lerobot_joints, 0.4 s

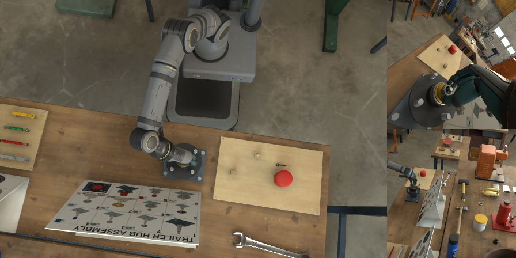R joints 36 38 26 66 21 79 -94, 537 -60 125, 0 0 -100, 25 97 0, 26, tips 13 20 104, 18 58 105, 3 58 105. Torso joints 503. Base. Camera 685 -26 1172, -23 -1 -97, -8 100 1
{"j1.pos": 35.7, "j2.pos": 38.4, "j3.pos": 26.3, "j4.pos": 66.3, "j5.pos": 21.3, "j6.pos": 79.2, "j7.pos": -94.4, "grip.pos": 32, "thumb_x.pos": 12.7, "thumb_y.pos": 19.6, "thumb_z.pos": 104.3, "index_x.pos": 17.5, "index_y.pos": 58.2, "index_z.pos": 105.3, "middle_x.pos": 3.0, "middle_y.pos": 58.0, "middle_z.pos": 105.5, "t1.pos": 503.0, "forward.pos": 0.0, "left.pos": 0.0, "turn_left.pos": 0.0}

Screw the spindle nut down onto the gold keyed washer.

{"j1.pos": 37.1, "j2.pos": 23.6, "j3.pos": 23.0, "j4.pos": 87.7, "j5.pos": 28.6, "j6.pos": 54.7, "j7.pos": -74.8, "grip.pos": 24, "thumb_x.pos": 12.7, "thumb_y.pos": 19.5, "thumb_z.pos": 104.3, "index_x.pos": 17.5, "index_y.pos": 51.9, "index_z.pos": 105.4, "middle_x.pos": 3.0, "middle_y.pos": 50.3, "middle_z.pos": 105.5, "t1.pos": 503.0, "forward.pos": 0.0, "left.pos": 0.1, "turn_left.pos": 0.0}
